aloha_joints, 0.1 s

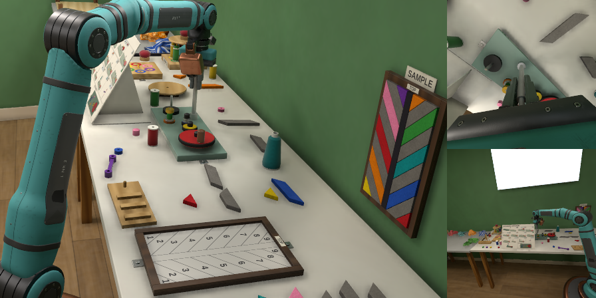R joints -25 15 82 0 84 166, 738 314 139, 0 0 -100, 62 -78 0, 13. Base. Camera -262 -1081 690, 58 71 -41, 80 -60 8
[-0.435, 0.256, 1.430, -0.003, 1.458, 2.904, 0.12, 0.000, 0.000, 0.000]

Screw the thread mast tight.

[-0.436, 0.257, 1.429, -0.003, 1.459, 2.904, 0.21, 0.000, 0.000, 0.000]
